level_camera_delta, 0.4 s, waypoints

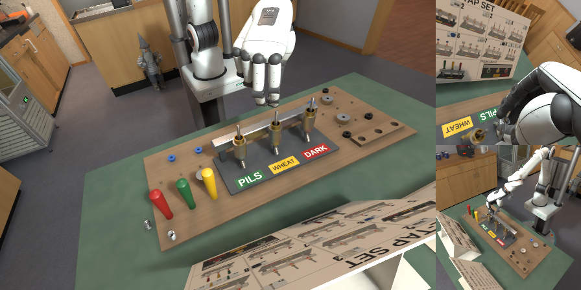R 88 287 437, -1 100 -1, -47 -2 -88, 7, tips 21 52 177, 34 79 178, 8 81 178, -14 58 86, -30 57 78. Base. Camera 518, -10 70 71, 99 14 0

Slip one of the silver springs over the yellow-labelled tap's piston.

R516515505501499499493t501504499i499497499m500498499r500500500l501500500 B500500500
